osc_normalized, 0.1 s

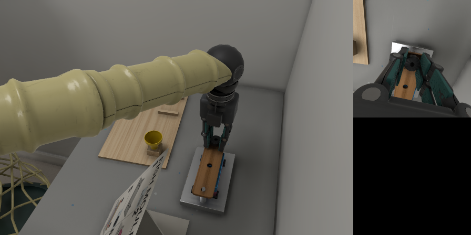R 896 -159 92, 0 0 -100, 91 -42 1, 27. Camera 772 -684 711, 3 70 -71, 100 -7 -2

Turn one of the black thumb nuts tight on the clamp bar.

[-0.002, 0.001, -0.002, 0.001, 0.000, -0.296, 0.72]
